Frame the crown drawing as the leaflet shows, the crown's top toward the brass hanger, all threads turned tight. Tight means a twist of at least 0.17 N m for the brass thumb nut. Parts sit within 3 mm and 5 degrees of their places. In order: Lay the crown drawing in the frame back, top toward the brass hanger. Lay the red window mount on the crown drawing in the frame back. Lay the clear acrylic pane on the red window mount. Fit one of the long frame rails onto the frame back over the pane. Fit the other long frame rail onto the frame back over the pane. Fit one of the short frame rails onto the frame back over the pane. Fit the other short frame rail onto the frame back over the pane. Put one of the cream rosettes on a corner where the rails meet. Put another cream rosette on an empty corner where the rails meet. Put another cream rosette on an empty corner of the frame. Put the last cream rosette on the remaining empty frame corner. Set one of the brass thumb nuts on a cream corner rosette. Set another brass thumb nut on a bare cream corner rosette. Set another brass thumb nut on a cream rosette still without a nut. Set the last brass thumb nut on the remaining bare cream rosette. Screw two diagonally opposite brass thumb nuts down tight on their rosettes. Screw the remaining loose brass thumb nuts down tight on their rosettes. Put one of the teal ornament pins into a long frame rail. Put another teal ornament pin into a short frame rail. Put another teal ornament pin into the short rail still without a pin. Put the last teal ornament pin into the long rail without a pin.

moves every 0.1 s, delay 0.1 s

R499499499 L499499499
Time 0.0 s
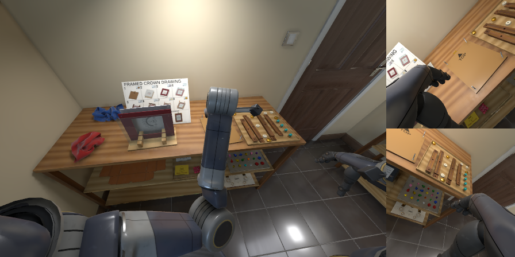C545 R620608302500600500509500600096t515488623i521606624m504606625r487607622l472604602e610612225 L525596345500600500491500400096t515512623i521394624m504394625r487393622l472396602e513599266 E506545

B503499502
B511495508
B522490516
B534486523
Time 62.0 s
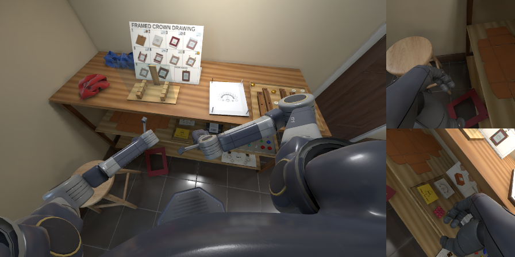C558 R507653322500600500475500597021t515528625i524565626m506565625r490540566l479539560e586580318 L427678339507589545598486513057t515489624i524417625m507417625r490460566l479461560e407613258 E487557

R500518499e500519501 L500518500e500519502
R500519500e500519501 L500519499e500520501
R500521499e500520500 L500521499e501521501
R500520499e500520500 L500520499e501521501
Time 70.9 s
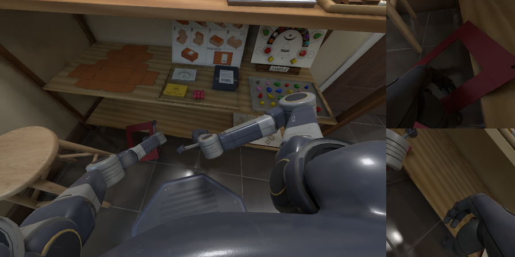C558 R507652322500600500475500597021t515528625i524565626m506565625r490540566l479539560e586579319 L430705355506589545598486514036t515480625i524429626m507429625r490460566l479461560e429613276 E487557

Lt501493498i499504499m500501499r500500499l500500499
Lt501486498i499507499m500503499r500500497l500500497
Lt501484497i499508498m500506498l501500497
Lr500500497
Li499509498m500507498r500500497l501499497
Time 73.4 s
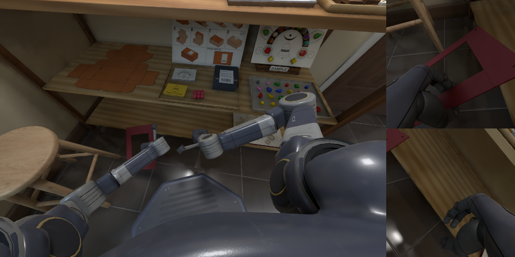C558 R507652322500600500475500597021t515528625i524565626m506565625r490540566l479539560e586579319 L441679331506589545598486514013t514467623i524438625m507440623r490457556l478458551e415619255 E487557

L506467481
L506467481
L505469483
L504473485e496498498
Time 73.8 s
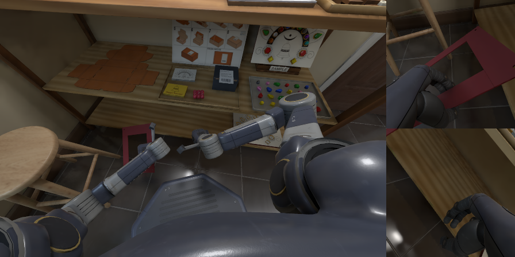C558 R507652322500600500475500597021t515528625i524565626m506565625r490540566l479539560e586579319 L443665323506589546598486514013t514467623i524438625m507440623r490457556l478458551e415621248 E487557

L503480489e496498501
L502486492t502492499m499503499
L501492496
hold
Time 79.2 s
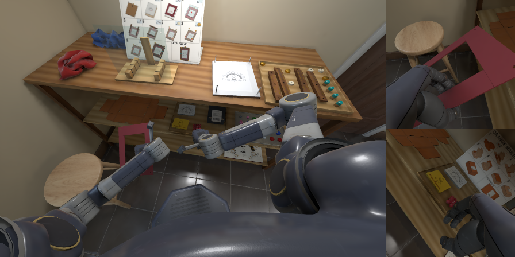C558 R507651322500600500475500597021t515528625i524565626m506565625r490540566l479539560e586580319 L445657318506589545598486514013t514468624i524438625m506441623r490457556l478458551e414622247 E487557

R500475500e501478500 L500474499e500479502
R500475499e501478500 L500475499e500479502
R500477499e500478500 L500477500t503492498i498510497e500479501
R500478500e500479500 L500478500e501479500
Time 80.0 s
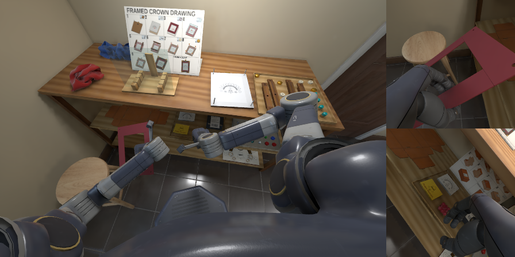C558 R507650322500600500475500597021t515528625i524565626m506565625r490540566l479539560e586580319 L445655318506589545598486514013t515468623i524438625m506441623r490457556l478458551e414622247 E487557

R500479499e500479500 L500478499e500479501
R500479499e499479500 L500479500e500479500
R500478499e500479500 L500478500e500479500
R500480499e500479500 L500479499e500479500
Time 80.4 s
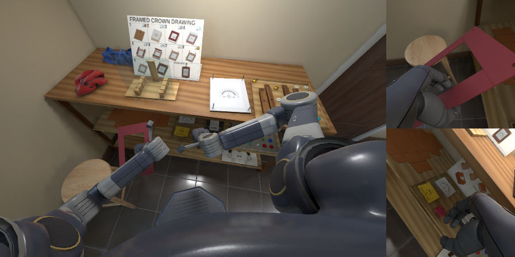C558 R507650322500600500475500597021t515528625i524565626m506565625r490540566l479539560e586580319 L445656318506589545598486514013t515468623i524438625m506441623r490457556l478458551e414622247 E487557

R500479499e500479500 L500478499e500479500
R500478499e500479500 L500478499e500479501
R500479499e500479500 L500479499t500492498e500479501
R500479500e500479500 L500479499e500479500
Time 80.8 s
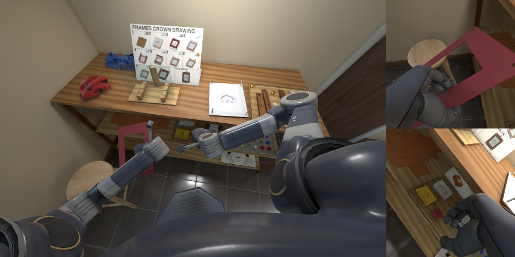C558 R507650322500600500475500597021t515528625i524565626m506565625r490540566l479539560e586580319 L445655318506589545598486514013t515468623i524438625m506441623r490457556l478458551e414622247 E487557

R500479500e500479500 L500479499e500479500
R500478499e500479500 L500478499e500479501
R500479499e500479500 L500478499e500479501
R500479499e500479500 L500478499e500479501
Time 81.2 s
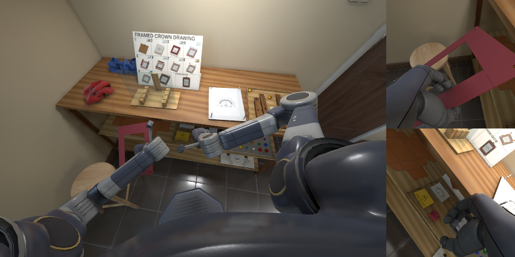C558 R507650322500600500475500597021t515528625i524565626m506565625r490540566l479539560e586580319 L445655318506589545598486514013t514468623i524438625m506441623r490457556l478458551e414622247 E487557

R500479499e500479500 L500479499e500479500
R500478499e500479500 L500479499e500479500
R500478499e500479500 L500479499e500479501
R500480499e500479500 L500480499e500480501
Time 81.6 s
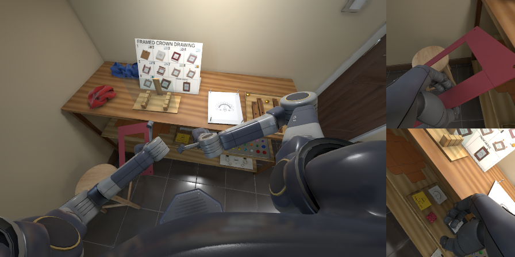C558 R507650322500600500475500597021t515528625i524565626m506565625r490540566l479539560e586580319 L445656318506589545598486514013t514468623i524438625m506441623r490457556l478458551e414622247 E487557

R500483499e499481500 L500482499e500480500
R500487499e499483500 L500486499e500481499
R500491499e499489500 L500491499e500488499
Re500495500 Le500495500
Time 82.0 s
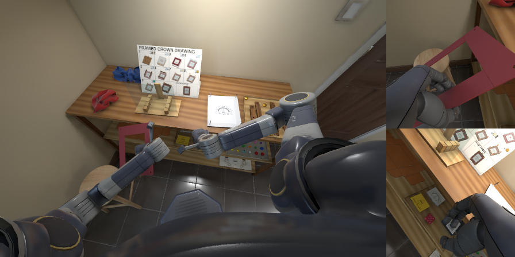C558 R507652322500600500475500597021t515528625i524565626m506565625r490540566l479539560e586580319 L445657318506589546598486514013t514468623i524438625m506441623r490457556l478458551e414621247 E487557

R500498499 L500498499t503492498m500503498
hold
hold
hold
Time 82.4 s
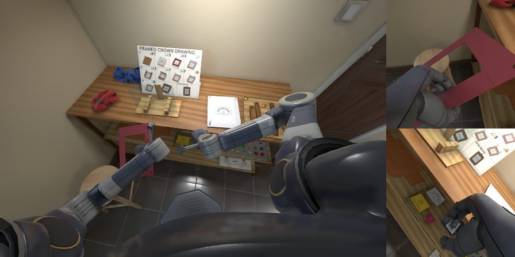C558 R507652322500600500475500597021t515528625i524565626m506565625r490540566l479539560e586579319 L445657318506589545598486514013t515468623i524438625m506442622r490457556l478458551e414621247 E487557

R505498500499503500500 L502497497500503501500
R511496502497507500500 L504494494499507501500t501492498m500501500
R517495505494511500500 L507491491499512501500
R522494507493514500500 L509489489498516502500
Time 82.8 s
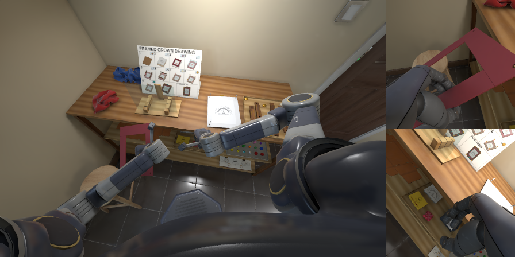C558 R510651323500600497482503598021t515528625i524565626m506565625r490540566l479539560e588579318 L446656317509589544599487507013t515468623i524438625m506442622r490457556l478458551e413620247 E487557

R525493508493516500500e518491491 L511489489498518502500
R526493508492517500500 L512489489498518502500
R526494508491517500500 L513491490498518502500t501492499m500500501e486488507
R526494508492516500500 L514492492498519503500t500494499i500501501m500500501
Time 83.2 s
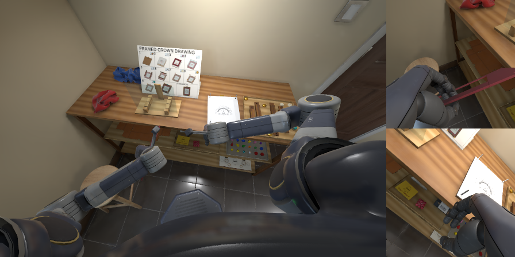C558 R521648327498599485507515599021t515528625i524565626m506565625r490540566l479539560e596576314 L451651312517591538598490481002t516462622i522446623m506443622r490457556l478458551e407616246 E487557

R526495508492516501500 L516493494499519503500i500500501m500501501
R527495508492517503500 L516493495499518503500t501493498i500503500m500504499
R527495507493517503500e519494482 L517494496499518502500t501494498i500505498m500505498
R527495507493516503500e517492483 L518495497499519502500t501494498m500504499
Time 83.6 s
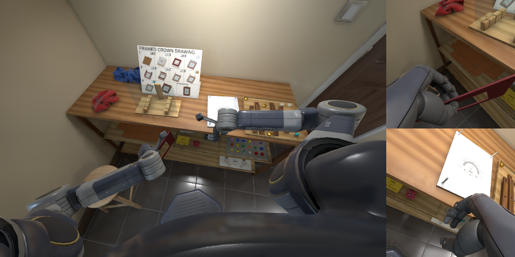C558 R531646330491596475527526593021t515528625i524565626m506565625r490540566l479539560e604574306 L458649310522592532590493458001t515460622i523445624m506443623r490457556l478458551e402611250 E487557

R527495507492516503500 L519496498500519503500t501492497i499506498
R527495507492516503500 L518496499500518503500t501493498
R527496507493517504500 L518496500499518502500m500504499e496489514
R527496507494517504500 L518496500499518502500e496488515
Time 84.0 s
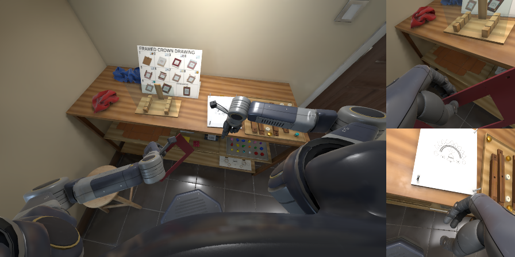C558 R543644334478592467549540577021t515528625i524565626m506565625r490540566l479539560e611572298 L467647309526594523573496432000t516459622i523446624m506444624r490457556l478458551e400607255 E487557

R527495507494516505500 L518497501500518503500t501492498
R527495506495516506500 L518497502501518503500
R527495506495517506500 L518497503501518502500
R527495506495517506500e508499483 L519497504501518502500t502491497i499506498m500504498
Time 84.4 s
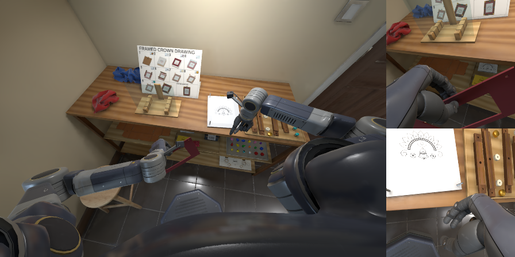C558 R555642337462586467563551559021t515528625i524565626m506565625r490540566l479539560e617573289 L475646310527595515552499415000t516459623i523446624m506445624r490457556l478458551e399603261 E487557

R527495506495516507500 L519497506502518502500
R527494506495516507500 L519498507502518502500e501486517
R526495505496516507500 L519498508502518502500e502484518
R526495505497517507500 L520498509502519502500
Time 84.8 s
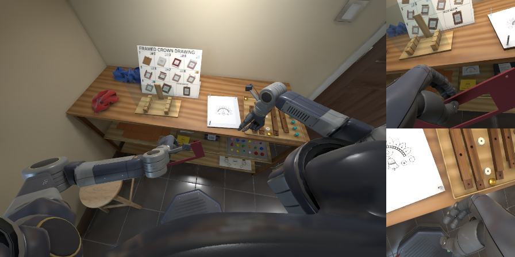C558 R566640341445579472569561538021t515528625i524565626m506565625r490540566l479539560e620573281 L483646313527596509527502404000t516460623i523446624m506445624r490457556l478458551e399598268 E487557

R527495505497517507500 L520498509502519502500
R527495505497516507500 L519498508502518502500
R525495504498515507500 L519498509502518502500e505483518
R522496504499514507500 L518498510502518502500e506481519
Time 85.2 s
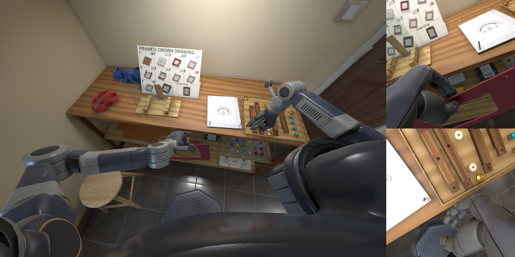C558 R576638344433572482569569519021t515528625i524565626m506565625r490540566l479539560e622575274 L491645317526597505502505400000t516460623i523446624m506445624r490457556l478458551e400592275 E487557

R518496503499512506500 L517498510502517502500e506481517
R514497502499509504500 L515498509502516502500
R509497501499506502500 L512498507502514501500
R505498500500504501500 L509498506502512500500t502491497i499507498m499505498
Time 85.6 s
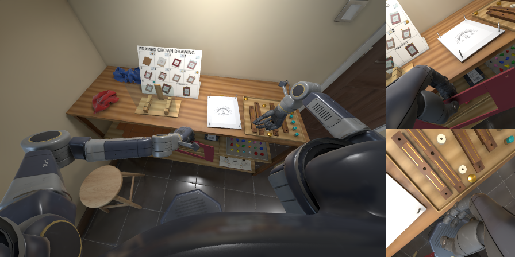C558 R584637346424565494565576505021t515528625i524565626m506565625r490540566l479539560e622577270 L499645322522597501473507404000t516460623i523446624m506445624r490457556l478458551e403584283 E487557

R502498499500502501500 L508498506502513500500
L508499506502516500500
L509498507503517499500e504475512
L510498508503518499500t502489496i498507497
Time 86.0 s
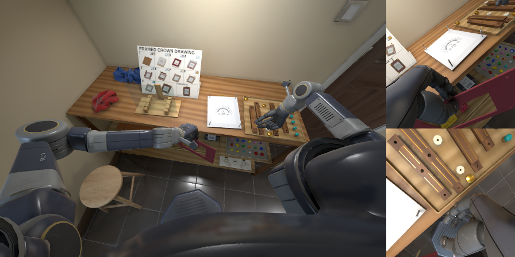C558 R585636346423564496564577503021t515528625i524565626m506565625r490540566l479539560e622577270 L503645325522598499453509412000t516460623i524447625m506446624r490457556l478458551e405578287 E487557

L509498508503519499500
L509498509503518499500
L509498509503518499500
L509498509503519498500
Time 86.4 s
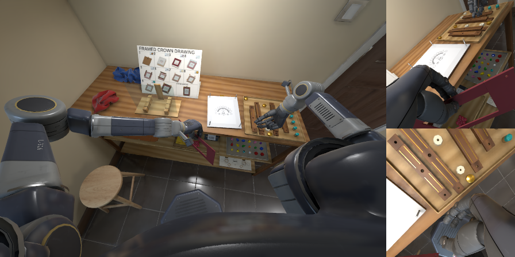C558 R585636346423564496564577503021t515528625i524565626m506565625r490540566l479539560e622577270 L508644329522597497431513429000t516460623i523447625m506446624r490457556l478458551e410563294 E487557

L509497510504518498500
L509496511504518498500e556458511
L509496510503518499500i498510496m500501500e542478506
R499499499 L509497509503519499500e526496504
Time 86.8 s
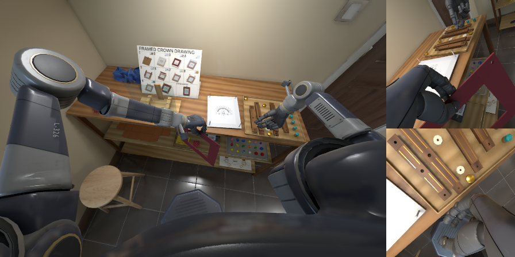C558 R585636346423564496564577503021t515528625i524565626m506565625r490540566l479539560e622577270 L512643335523597496414518452000t518460623i523445625m506448623r490457556l478458551e430541301 E487557

L508498509503519499500t499490497m500501500e516507504
L508499509503519499500e513512504
L509499509503518499500t495489496i498511496e513515504
L509498509504518499500e512517504
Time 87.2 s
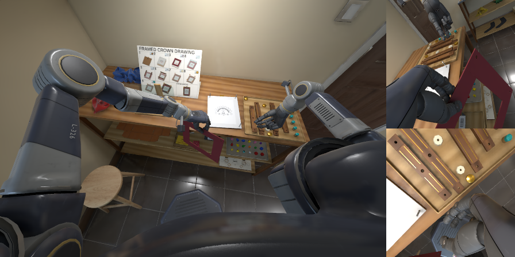C558 R585636346423564496564577503021t515528625i524565626m506565625r490540566l479539560e622577270 L516643339522597493405520478001t522462624i523444626m506449623r490457556l478458551e440542303 E487557

L509498509504518499500e511521504
L508498508503517499500t490487495i499511496e511522503
L505498507502514499500e510521502
Re501497501 L504498505502511499500t490485495i499509497m500501499e508518501
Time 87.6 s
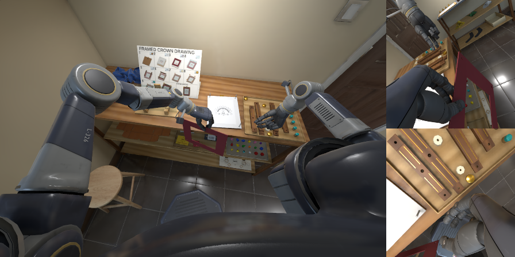C558 R585636346423564496564577503021t515528625i524565626m506565625r490540566l479539560e622577270 L519643343521597492402521504002t528463624i523444626m506449623r490457556l478458551e444550305 E487557

Re501495502 L503498504503507499500e505514501
L503498502502505499500e504509500
hold
hold
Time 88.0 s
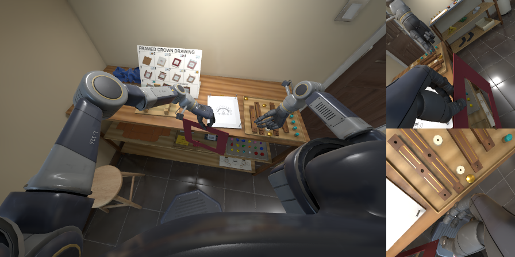C558 R585636346423564496564577503021t515528625i524565626m506565625r490540566l479539560e623575270 L520642345520598491403521512001t530463624i523444626m506450622r490457556l478458551e446555305 E487557

L500499500
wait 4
R499499499
R498499499
hold
hold
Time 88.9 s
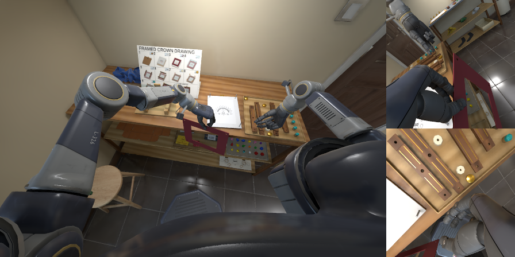C558 R585636346423564496564577503021t515528625i524565626m506565625r490540566l479539560e622575270 L520642345520598491403521513001t531463624i522444626m506450622r490457556l478458551e447556305 E487557

hold
R496497498501497498500
R491495496502494495500
R485494495504490493500
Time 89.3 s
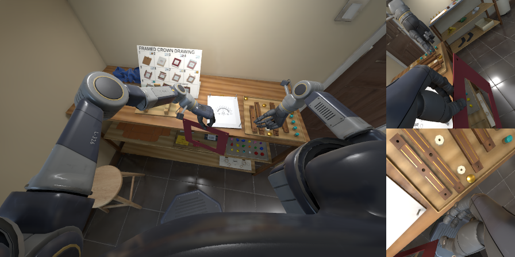C558 R584635346425566494565576505021t515528625i524565626m506565625r490540566l479539560e622575270 L520642345520598491403521513001t531463624i522444626m506450622r490457556l478458551e447556305 E487557

R481492494505487491500
R479491493504485490500
R478491493504484490500
R478491493505484490500
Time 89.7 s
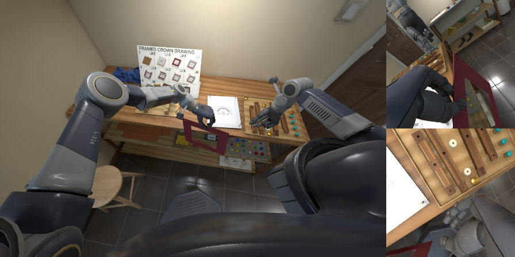C558 R577633343436576485572565524021t515528625i524565626m506565625r490540566l479539560e623572272 L520642345520597491403521513001t531463624i522444626m506450622r490457556l478458551e447556305 E487557

R478491493505485490500
R478491492505485490500e498484515
R478491492505485489500e497485517
R478491492505485489500e496487518
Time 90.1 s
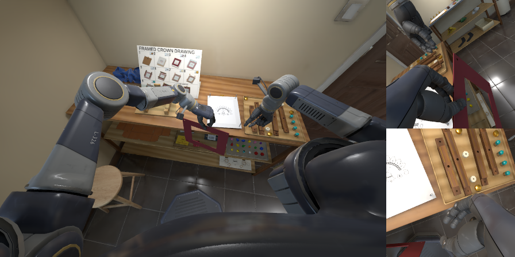C558 R568630340454586478573551546021t515528625i524565626m506565625r490540566l479539560e623566277 L520642345520598491403521513001t531463624i522444626m506450622r490457556l478458551e447556305 E487557

R478492493504484490500
R479493493504485491500
R480494494504486491500
R483496495504488492500
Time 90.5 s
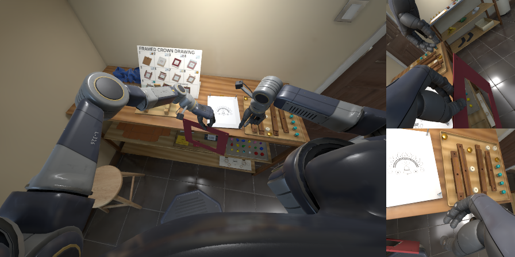C558 R560627337472593476567536565021t515528625i524565626m506565625r490540566l479539560e620562285 L521642345520597491403521513001t531463624i522444626m506450622r490457556l478458551e447556305 E487557

R485498496503491494500
R485499496503492496500
R482500496503493496500e491496518
R476502497504492496500e484499525
